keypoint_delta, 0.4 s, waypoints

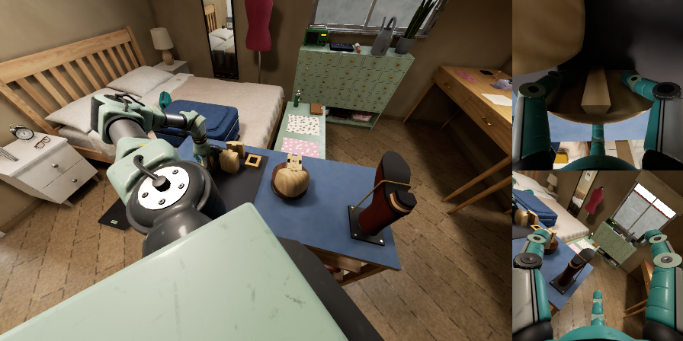R 462 198 12, -11 7 99, 99 -6 12, 142, tips 0 -82 147, 71 41 147, -71 41 147. L -244 626 589, 0 100 0, 21 0 -98, 66, tips 0 47 146, 41 -24 146, -25 -14 145. Base. Head 58 49. Camera 687, 0 76 66, 100 0 0

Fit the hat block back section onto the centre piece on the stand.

R500500500500500500500500500 L500464501497499514504499485t500495499i487495499m517510492 B500500500
